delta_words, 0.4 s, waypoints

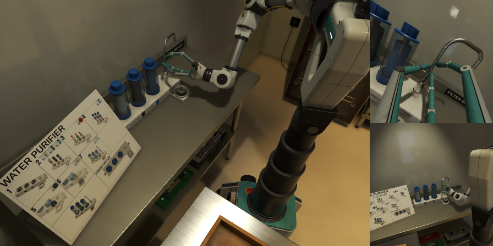R -90 737 1048, -90 0 44, 44 -2 90, 24, tips 0 -11 200, 18 12 200, -18 11 200. Base. Camera 884, 0 74 67, 100 0 0

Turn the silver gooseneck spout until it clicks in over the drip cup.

R right 29 up 25 near 15 tipnear 5 cw 3 tipright 1 open 17t500486499i507502500m495501499 B500500500
